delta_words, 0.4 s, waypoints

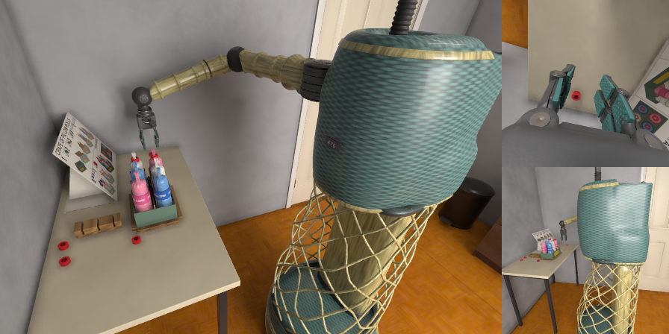R -470 610 1148, 0 100 -1, -91 0 -41, 46. Base. Camera 737, 3 54 84, 100 -5 0

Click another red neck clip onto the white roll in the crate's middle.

R left 34 down 65 away 82 tipaway 0 B500500500
